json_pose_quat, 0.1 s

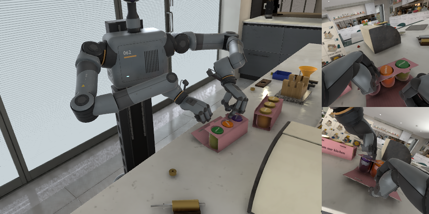R 449 158 46, 14 40 -91, 92 28 27, 0, tips 17 23 124, 23 32 84, 6 35 77, -12 33 68. L 515 226 85, 22 -38 -90, -95 -29 -10, 0, tips 23 -44 81, 23 -45 122, 6 -44 75, -13 -40 67. Base. Camera 1218 -373 587, -82 34 -45, 41 91 -5
{"right": {"position": [0.449, 0.158, 0.046], "rotation": [0.058, -0.564, -0.797, -0.208], "gripper": 0.000, "thumb": [0.017, 0.023, 0.124], "index": [0.023, 0.032, 0.084], "middle": [0.006, 0.035, 0.077], "ring": [-0.012, 0.033, 0.068]}, "left": {"position": [0.515, 0.226, 0.085], "rotation": [0.089, 0.777, -0.588, 0.206], "gripper": 0.000, "thumb": [0.023, -0.044, 0.081], "index": [0.023, -0.045, 0.122], "middle": [0.006, -0.044, 0.075], "ring": [-0.013, -0.040, 0.067]}, "base": [0.000, 0.000, 0.000]}

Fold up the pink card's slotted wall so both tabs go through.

{"right": {"position": [0.454, 0.160, 0.035], "rotation": [0.057, -0.562, -0.796, -0.218]}, "left": {"position": [0.514, 0.225, 0.081], "rotation": [0.055, 0.768, -0.594, 0.234], "thumb": [0.024, -0.044, 0.080], "index": [0.023, -0.044, 0.122], "middle": [0.006, -0.043, 0.075]}}
